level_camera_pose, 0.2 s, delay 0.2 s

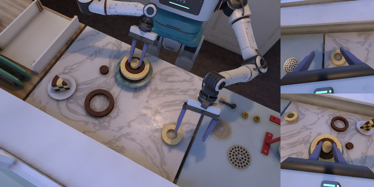R 14 923 608, -25 79 -56, -91 1 41, 44. L 257 901 234, -20 80 -56, -94 0 34, 111. Base. Camera 1914, 4 91 42, 100 -4 0
R504731402475579444409501541044 L564725309480580444406500534111 B500500500

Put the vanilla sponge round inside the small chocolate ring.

R504734402475579444409500541055
